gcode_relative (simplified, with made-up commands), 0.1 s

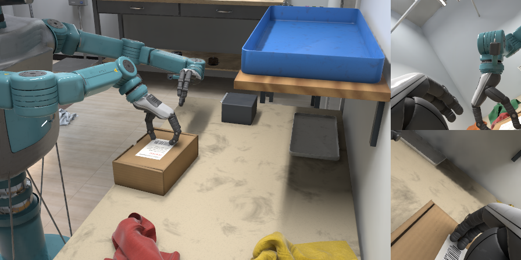R 571 31 87, 2 6 -100, 100 -9 2, 48, tips 15 15 124, 22 79 125, 4 77 125. L 574 188 152, 6 -82 -57, -22 55 -81, 37, tips 15 -21 125, 21 -73 125, 4 -73 126. Base. Camera 974 -961 621, -27 86 -43, 96 29 -1

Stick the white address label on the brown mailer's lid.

T1 G91 G1 X0.8 Y-9.6 Z10.2 A0.0 B0.0 C0.0 S79.6
T1 M100 (middle) 0.3 5.0 -0.2
T2 G91 G1 X0.0 Y0.0 Z0.0 A0.0 B0.0 C0.0 S66.6
T2 M100 (thumb) -0.1 5.6 0.0
T2 M100 (index) 0.0 -5.6 0.0
T2 M100 (middle) 0.0 -5.8 0.0
